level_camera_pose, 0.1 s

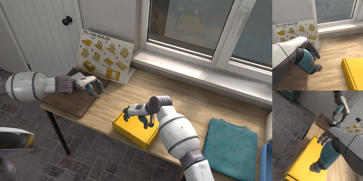R 30 993 651, 3 100 5, -89 1 46, 93, tips 21 1 153, 30 115 155, 6 115 154. L -191 959 829, 45 89 -1, -26 12 -96, 24, tips 21 -36 154, 30 -80 155, 6 -81 154. Base. Camera 1895, 2 75 67, 100 -3 0
R507748413503600505411501546093t500500500i500500500m500500500 L452740457545589499474512404024t500500500i500500500m500500500 B500500500

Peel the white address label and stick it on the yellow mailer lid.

R507748413503600505411500546093 L446738466532593517491521403024m500500501
